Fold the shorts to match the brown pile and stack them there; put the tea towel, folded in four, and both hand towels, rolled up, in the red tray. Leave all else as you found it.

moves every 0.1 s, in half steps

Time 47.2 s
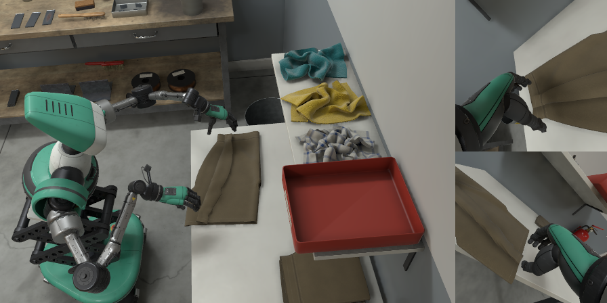C548 R446842490534594502594466506042t515518625i521575626m504576625r487575622l473578609e371835415 L477846588502600500401502489096t516511623i521398625m504394626r487397622l473400604e388832635

L523516488498494526500r500495500
L516520490498496526500l499496498
L509520495498498520500
L504518499498498513500
L500520500
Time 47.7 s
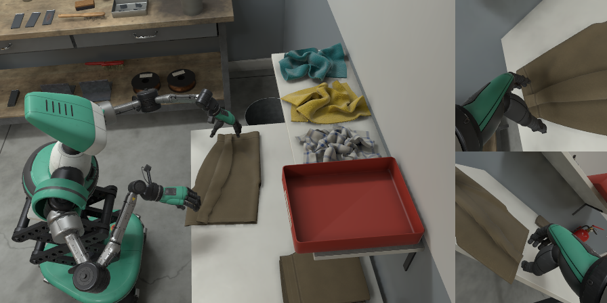C548 R446842490534594502594466506042t515518625i521575626m504576625r487575622l473578609e371835415 L479851587483598497403483486096t516512623i521394624m504394626r487393622l472396602e395830625

L497524499e497504505
L498528501
L498526501
L496522501
L496516499
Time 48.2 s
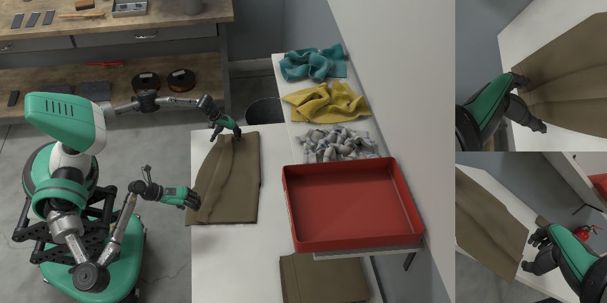C548 R446842489534594502594466506042t515518625i521575626m504576625r487575622l473578609e371835415 L479858587483599497403483486096t515512623i521394624m504394626r487393622l472396602e394832626

L496508499
L498502501
hold
hold
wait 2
L494498500
